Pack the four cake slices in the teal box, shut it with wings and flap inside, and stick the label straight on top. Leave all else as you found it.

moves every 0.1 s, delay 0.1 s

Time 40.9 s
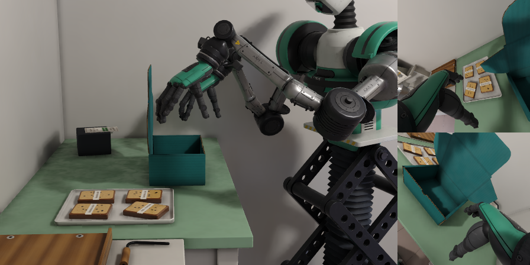C513 R503578661501600500407501463096t515488623i521606624m504606625r487607622l472604602e564590712 L490558558500600500593500537096t515512623i521394624m504394625r488393622l472396602e579552535

hold
R500497500 L500497500
R500491500e498488508 L501491500e500496505
R500484500e500477514 L501483500e501491509
R501478501e501472511 L501476501500500501500e501483510
R502474501e499474505 L501474501e500481509
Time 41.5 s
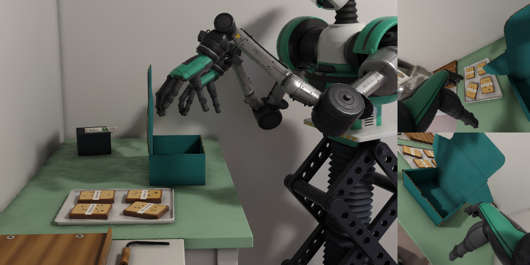C513 R503572661501600500407501463096t515488623i521606624m504606625r487607622l472604602e563585714 L490552558499600500593500537096t515512623i521394624m504394625r488393622l472396602e579550537

R501473500e498475502 L500474500e499480508
R500477499e501476502 L500478500e501480507
R499480500500500500500e503476503 L500480500e501480506
R500479500e502476503 L500479500e501480506
R500479500e501477503 L500479500e501481506
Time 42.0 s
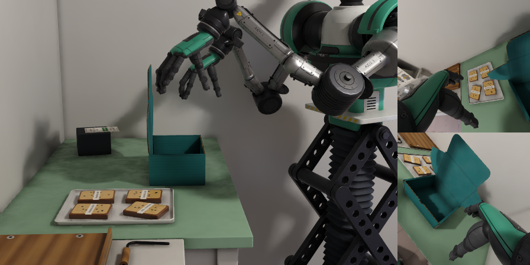C513 R503558661501600500407501463096t515488623i521606624m504606625r487607622l472604602e563569716 L491537558499600500593501537096t515512623i521394624m504394625r488393622l472396602e579537542

R500480500e502477503 L500481500e501482506
R500481500e503478503 L500482500e501482506
R500481500e503477503 L500482500e500482506
R500485500e505478504 L500485500e501484507
R500491500e506483505 L500491500e501490507
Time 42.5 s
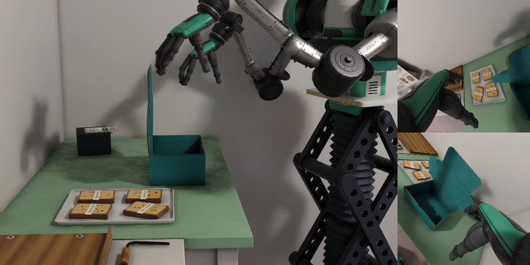C513 R503547661501600500407501463096t515488623i521606624m504606625r487607622l472604602e564556718 L491527558499600500593501537096t515512623i521394624m504394625r488393622l472396602e580527545

Re503492504 Le500498505
L500501500500500499500
hold
hold
hold
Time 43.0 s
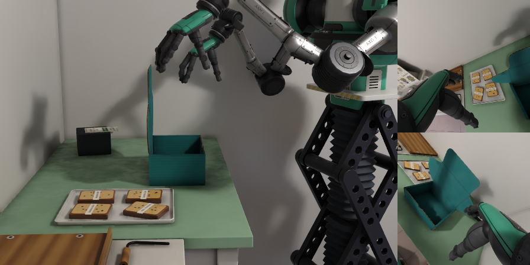C513 R503547661501600500407501463096t515488623i521606624m504606625r487607622l472604602e565554719 L490527558500600500593500537096t515512623i521394624m504394625r488393622l472396602e580527546

Re500502495
Re503508484
Re506513474
R500499499e506513471
Re506511471
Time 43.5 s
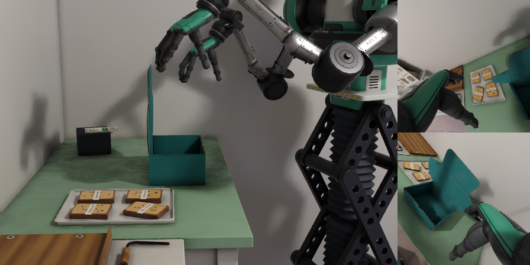C513 R503547661501600500407501463096t515488623i521606624m504606625r487607622l472604602e566558713 L491527559500600500593500537096t515512623i521394624m504394625r488393622l472396602e580527546

Re504507479
hold
hold
R502509486501499499500
R504520471501498499500
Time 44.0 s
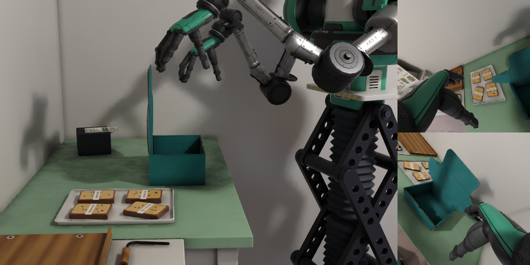C513 R503547661501600500407501463096t515488623i521606624m504606625r487607622l472604602e568561705 L491527558500600500593500537096t515512623i521394624m504394625r488393622l472396602e580527546

R507528459500497500500
R511533452500496500500
R515534450500496501500
R517532453499496502500
R513525462
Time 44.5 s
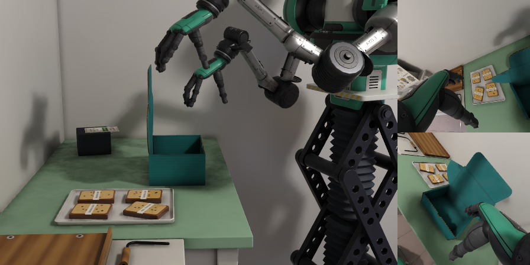C513 R509566634501600501410501457096t515488623i521606624m504606625r487607622l472604602e575564699 L490527558500600500593500537096t515512623i521394624m504394625r488393622l472396602e580527546

R508517473499498501500
R504509486
hold
hold
hold
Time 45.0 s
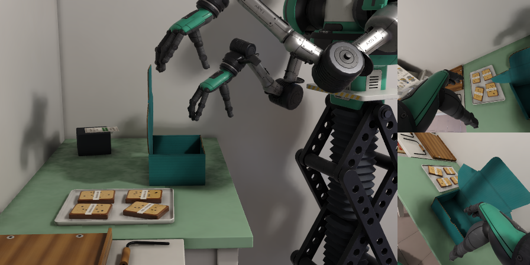C513 R511570627500600500410500455096t515488623i521606624m504606625r487607622l472604602e576565696 L490527558500600500593500537096t515512623i521394624m504394625r488393622l472396602e580527546

hold
hold
B500501495
B501504485
B502506474
B503508464
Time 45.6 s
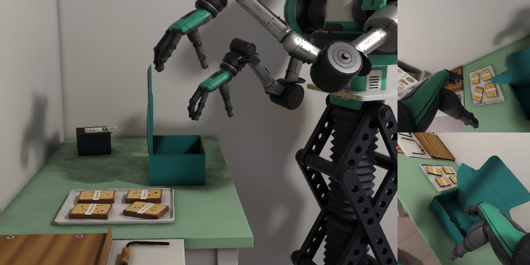C513 R511570630500600500409500458096t515488623i521606624m504606625r487607622l472604602e579565696 L488527562500600500594500534096t515512623i521394624m504394625r487393622l472396602e576527546

B504511455
B505513446
B505515438
B505516432
B506517427
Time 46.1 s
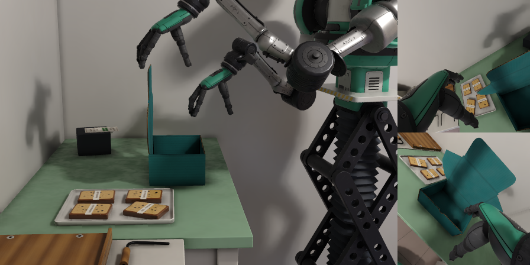C513 R511570643500600500403500477096t515488623i521606624m504606625r487607622l472604602e592565695 L475527581500600500599500515096t515512623i521394624m504394625r488393622l472396602e557527549

B507518424
B507519422
B507519421
B507518422
B507518425
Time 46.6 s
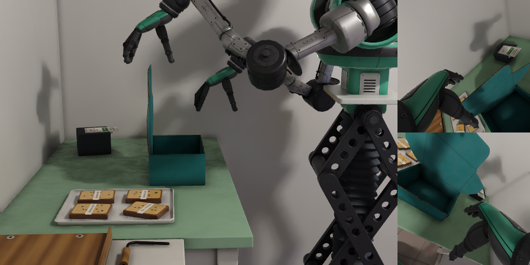C513 R516570660500600500400500503096t515488623i521606624m504606625r487607622l472604602e606565690 L465527609500600500599500489096t515512623i521394624m504394625r488393622l472396602e538527556

B506517429
B505515434
B505514440
B504513448
B503510458
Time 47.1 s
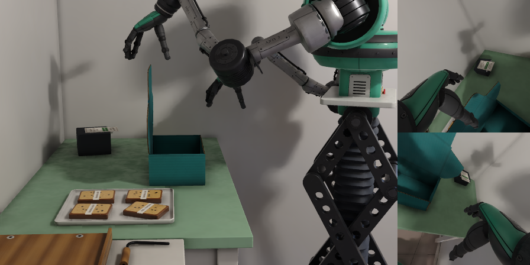C513 R525570677500600500405500531096t515488623i521606624m504606625r487607622l472604602e621565680 L462527642500600500592500462096t515512623i521394624m504394625r488393622l472396602e516527572

B503507468
B502505478
B501503489
B503501497
B510500500
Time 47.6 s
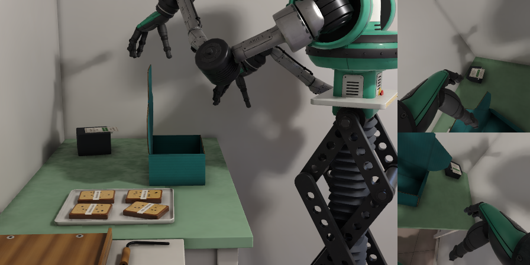C513 R529570681500600500408500539096t515488623i521606624m504606625r487607622l472604602e624565677 L463527652500600500589500453096t515512623i521394624m504394625r488393622l472396602e512527577

B519500500
B527500500
B531500501
B533500501
B530500500
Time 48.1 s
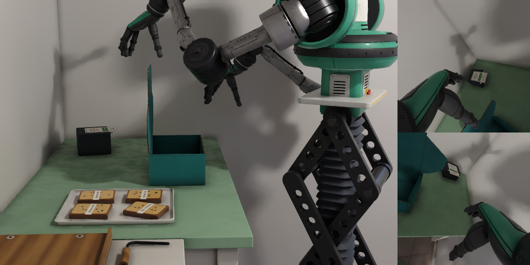C513 R517571687500600500408500539096t515488623i521606624m504606625r487607622l472604602e611565683 L452527658500600500589500454096t515512623i521394624m504394625r488393622l472396602e499527583

B524500500
B516500500
hold
hold
hold
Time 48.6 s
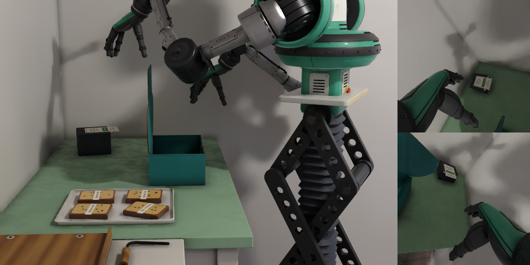C513 R509571692501600500408501539096t515488623i521606624m504606625r487607622l472604602e605565687 L443527663500600500589500454096t515512623i521394624m504394625r488393622l472396602e493527587

hold
hold
hold
Lt500501500i500498500
Lt500507497i500492496m500495498r500498499
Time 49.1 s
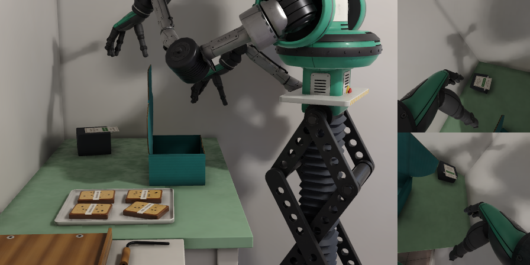C513 R510570692500600500408500539096t515488623i521606624m504606625r487607622l472604602e605565687 L444527663500600500589500454096t515512623i521394624m504394625r488393622l472396602e493527587

Lt498514492i500486492m500487492r500491495l499495497
Lt500520488i500481487m500484489r500488492l499491494
Lt500517487i500481485m500485488r500480486l498484486
Lt501511490i500489490r500486489l498484485
Li500494494m500492494r500491492
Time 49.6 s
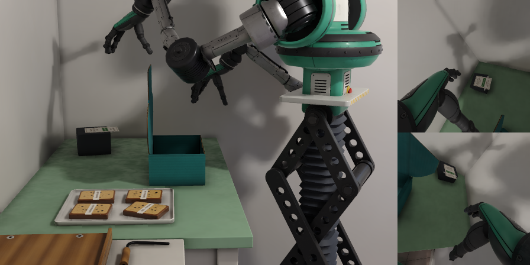C513 R510570691500600500408500539096t515488623i521606624m504606625r487607622l472604602e605565687 L444527663500600500589500454096t515534610i521374611m504376613r487376610l471384593e493527587

Lr500496496l499494493
Ll500497496
Rt500499500i500502500 Lm500499499
Rt500493497i500508496m500504498r500502499
Rt500485492i500512493m500513492r500509495l500505497
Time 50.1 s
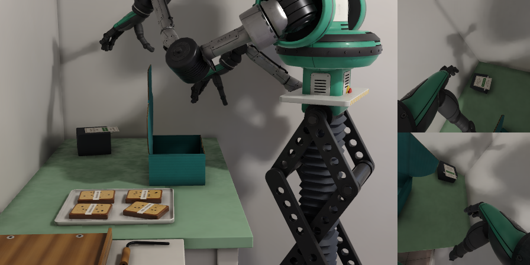C513 R510570691500600500408500539096t515488623i521606624m504606625r487607622l472604602e605565687 L444527663500600500589500454096t515536606i521370607m504370608r487369604l470376585e493527587

Rt501481488i500520487m500516489r500516490l499509494
Rt498483487i500519485m500515488r500518487l498516486
Rt499490491i500513489m500511491r500511491l498516485
Rt500495495i500506494m500508494r500508493
Rr500505496l499506493
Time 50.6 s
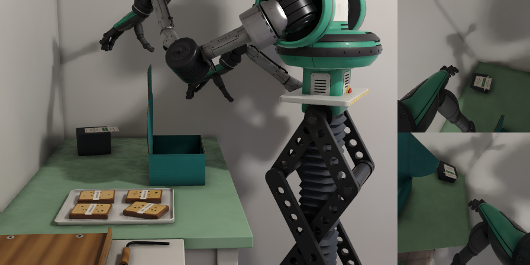C513 R510570691500600500408500539096t514464608i521629609m504627610r487626608l470621589e605565687 L444527663500600500589500454096t515536606i521370607m504370608r487369604l470376585e493527587

Rt501500499i500500499r500504497l499503497
Rt500500499i500500499 L500500492500502500500t500495505i500506505m500506505r500505505l502506506
L499502477501505500500t500489509i500512509m500511509r500511509l502510511
L498504460502507500500t500488509i500513510m500512510r500512510l501512511
L498507447502509500500t500490507i500512509m500512509r500512509l500505505
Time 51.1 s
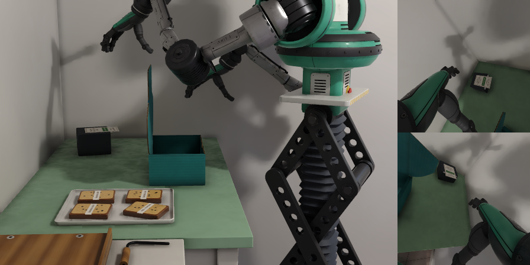C513 R510570692500600500408500539096t515464606i521629607m504630609r487631605l469625584e605565687 L444527658500600500587500450096t515532611i521376612m504375613r487374609l472383592e493529583

L499510441502509499500t500494504i500504504m500505504r500505504l500504503
L500512440501508499500t500496502i500505503m500506503r500506504
L501515441501507500500t500497502l500502501
L503517442501506499500i500504501m500501500
L505519442500504499500t500496500i500507502m500504501r500501500
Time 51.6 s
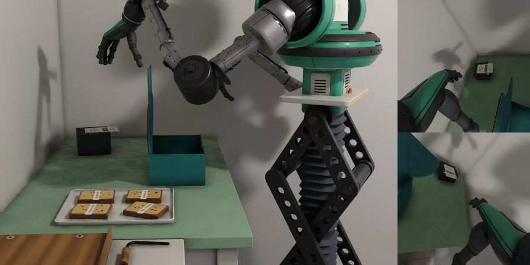C513 R510570691500600500408500539096t515464606i521630607m504630609r487631605l469625583e605565687 L444534625500600504578503437096t515520619i521388621m504388622r487387619l472393601e503538550

L506521443500502499500t500505497i500500501m500501501
L507524444t500499500i500497499m500499500
L508526445500500500500t500488504i500502500m500501500e541511468
L509528446500499500500t500499500i500501499m500499500e543514477
L510529447500498499500t500501500i500499499m500501501e544513483
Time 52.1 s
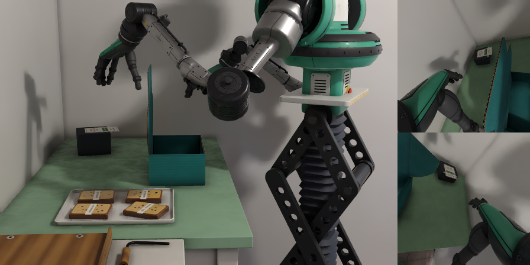C513 R510570691500600500408500539096t515464606i521630607m504630609r487631605l469625583e605565687 L448547594500600505576503435096t515513621i521394624m504389622r487388619l473394601e524543530

L511531449499497499500i500493497m500499500l499496497e544512488
L512533450499495500500
L513536451499494500500
L514537452498493499500
L515538454498492499500
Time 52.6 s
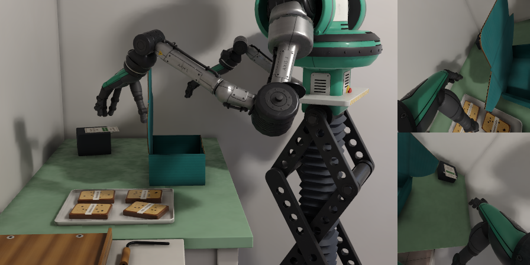C513 R510570691500600500408500539096t515464606i521630607m504630609r487631605l469625583e605565687 L454564567499600505580503441096t515517620i521391623m504388622r487388619l472393601e548549526

L515539456498492500500
L516540458498491500500l499496497
L516541460499490500500
L516543463499490500500
L516544466498490500500
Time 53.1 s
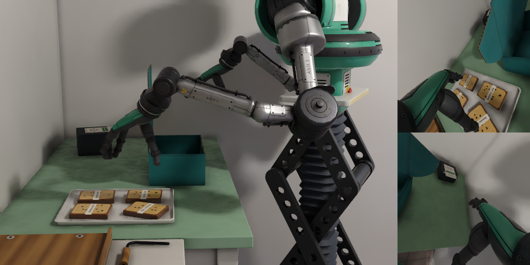C513 R510570691500600500408500539096t515464606i521630607m504630609r487631605l469625583e605565687 L462586544499600503589502455096t515517620i521391623m504388622r487388619l472392600e567552530

L514539473498492500500
L509531484499495500500
L504520492499497500500
L502508497
L501501500
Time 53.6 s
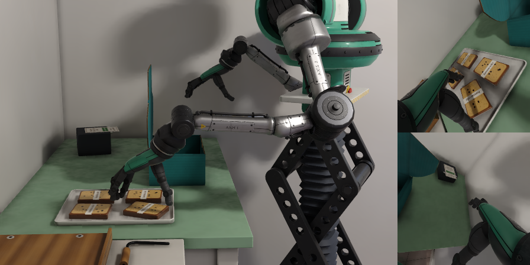C513 R510570691500600500408500539096t515464606i521630607m504630609r487631605l469625583e605565687 L467602533499600501594501465096t515517620i521391623m504388622r487388619l472392600e573553533

hold
hold
hold
L498508501t500497501i500506502m500503501r500502502l500505504
L497516501500501500500t500495503i500508503m500505503r500505503l500507504
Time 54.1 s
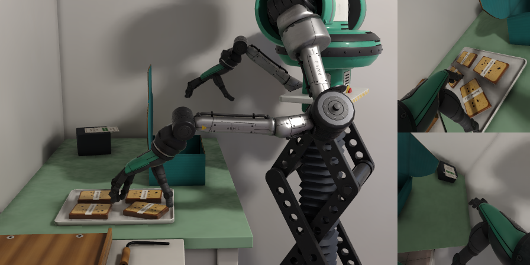C513 R510570691500600500408500539096t515464606i521630607m504630609r487631605l469625583e605565687 L467604533499600500594501465096t515517620i520393624m504389623r487388619l472393601e572553533

L498514501r500506503
L500508501t500496502i501503500m500504502r500507501l500501501
Lt500495502m500505501r500506500l500498499
Li500503499m500505500r500505500l500499500
Lt500497501i500503500m500504500r500505500l500501500
